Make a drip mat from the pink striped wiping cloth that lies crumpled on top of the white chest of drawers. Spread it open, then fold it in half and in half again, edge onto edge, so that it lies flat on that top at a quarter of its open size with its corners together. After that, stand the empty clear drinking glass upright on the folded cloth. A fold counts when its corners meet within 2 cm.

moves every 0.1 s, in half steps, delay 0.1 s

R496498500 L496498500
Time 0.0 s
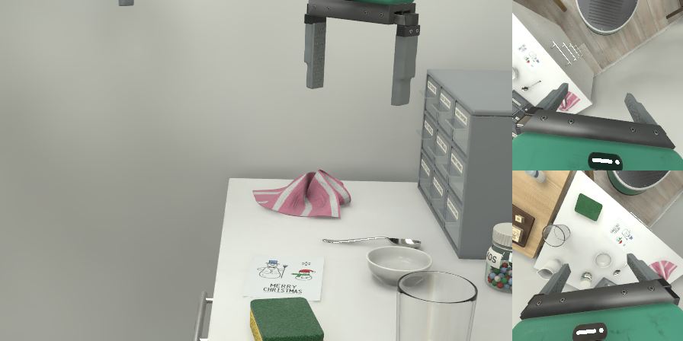C517 R532549483500600501430500572110e493471400 L448532563501600500430500571110e366455601

R490506497504496497500 L516500500
R479520491513492494500 L548504500
R471534486522488489500 L579508498
R464544483526484487500 L599508496e585530466
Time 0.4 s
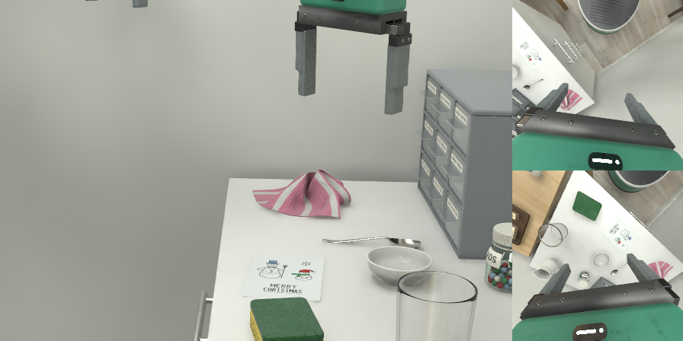C517 R529552482503600507427498569110e492474396 L456533564500600500430500571110e370457600

R464540485524484487500 L593508497e579530464
R469530490519486490500 L573506499
R472522499517488492500 L556504503
R474520499515490492500e480536467 L554504503
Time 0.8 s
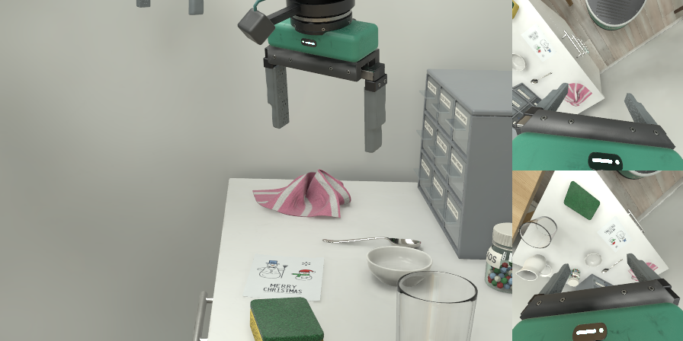C517 R523560479510596524420493560110e489495379 L474534563500600500430500571110e386463593

R476526501520488488500e469474476 L572506501500510498500
R473530503524484487500e465458477 L591508499500524498500
R471538519519486490500e489504489 L591526495500530498500
R475540539511490493500 L578546492500532498500
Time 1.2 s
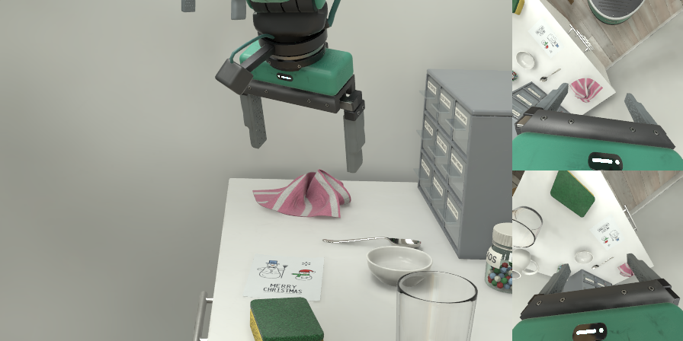C517 R518566480515590540414492550110e483495372 L491536563500600500438500578110e399471586

R483534552502496498500 L541554493500528500500
R491522553496500501500 L504554497500522498500
R494512550494502503500e538690549 L480550498500516498500
R496510552492502503500e535662571 L474548495500516498500
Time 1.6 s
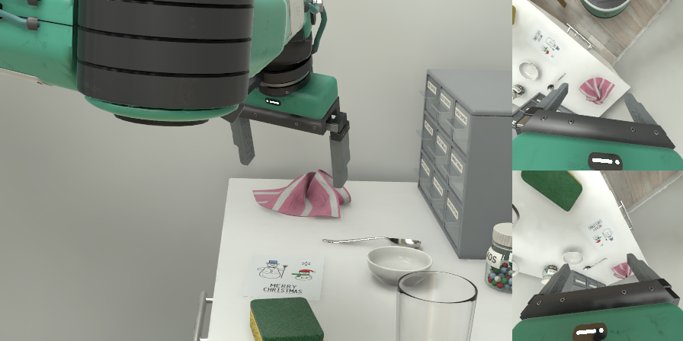C517 R516573491514590541412492548110e489518375 L499548562500600500454500589110e408482581

R499512570490504503500e543642608 L469566490500522500500
R503516591487504504500 L463590489500528500500e497528522
R505516603485504506500 L461602491500532500500
R503514605485504504500 L459600491500532500500
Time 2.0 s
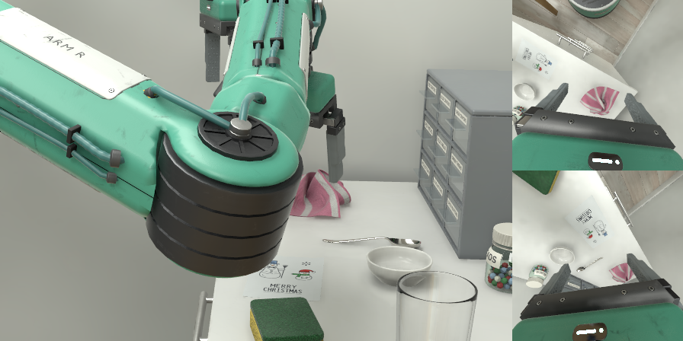C517 R517576507512593534414493551110e498550397 L493565560500600500470500596110e406486586

R503514605485504504500 L459600489500532500500
R503514603487504504500 L459598487500532500500
R503516601487504504500 L465582488500526500500
R506516599487504504500 L473560491500518500500e503528504
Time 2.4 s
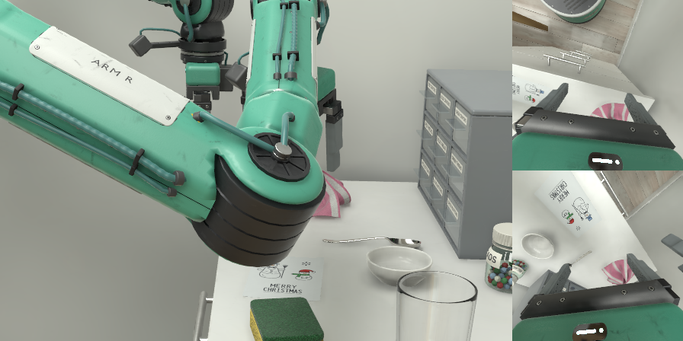C517 R518580530509597523416494554110e504561428 L485587558500600500494500600110e405495592

R506514599487506504500 L482534496500510500500
R505514601487506504500 L492510499500504500500
R505514601488504502500
R508514600488504502500
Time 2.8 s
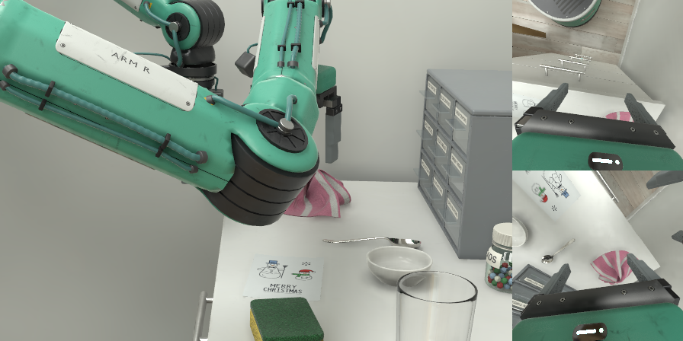C517 R520584552505599513418497558110e504561456 L482593557500600500501500600110e405498592

R508514600487506504500 L498498500500500500500
R508514600487506504500
R506512583492504503500
R504508561494502501500
